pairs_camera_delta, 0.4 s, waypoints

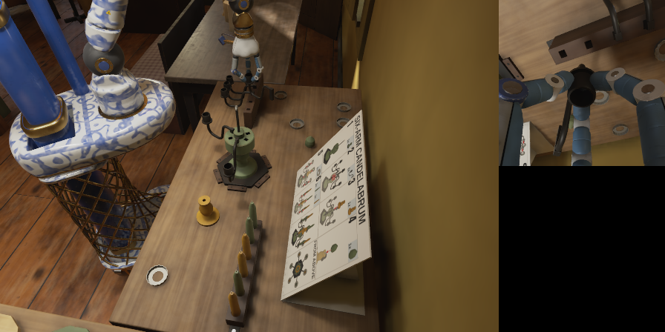R -3 -307 1123, 8 69 72, 87 -40 29, 20, tips 0 -17 145, 15 9 145, -16 9 145. Base. Camera 1551, -5 -69 -72

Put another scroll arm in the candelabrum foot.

position x=+71 y=+17 z=-52 rotation rx=+2.8 ry=+24.1 rz=+25.9 grip=-15 thumb thumb_x=+0 thumb_y=+21 thumb_z=-12 index index_x=-26 index_y=-16 index_z=-19 middle middle_x=+28 middle_y=-16 middle_z=-21
